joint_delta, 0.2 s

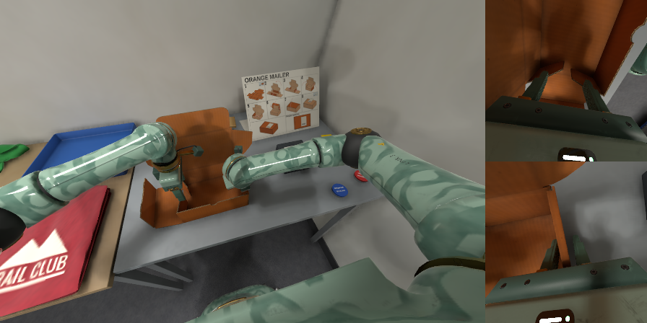R joints 76 27 -98 106 71 -102 115, 486 -113 27, 42 -14 -89, 2 -99 16, 26. L joints 76 26 -78 97 108 -115 15, 476 97 90, 1 0 -100, -100 2 -1, 67. Torso joints 316. Base. Head -16 49. Camera 148 -21 549, 63 -18 -76, -27 -96 0

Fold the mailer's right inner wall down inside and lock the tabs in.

R491497494490481507500499 L494500499496494503494501 T499 B500500500
